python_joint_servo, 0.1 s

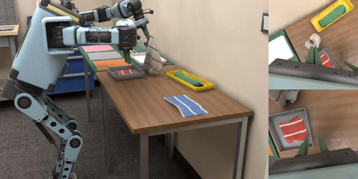R joints 119 32 -90 117 -98 89 -101, 453 -97 907, 13 1 -99, 9 -100 1, 32. L joints 123 13 -77 80 -105 87 24, 618 5 1029, 37 -16 -91, -64 -76 -12, 2. Torso joints 383. Base. Camera -43 -1865 1381, 27 90 -34, 96 -29 -1
right.servo_j([2.069, 0.554, -1.568, 2.033, -1.705, 1.554, -1.757])
right.gripper.move(0.032)
left.servo_j([2.143, 0.235, -1.349, 1.395, -1.827, 1.510, 0.423])
left.gripper.move(0.002)
torso.move(0.383)
base.move(0.000, 0.000, 0.000)

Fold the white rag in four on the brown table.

left.servo_j([2.157, 0.254, -1.320, 1.415, -1.813, 1.479, 0.322])
left.gripper.move(0.000)
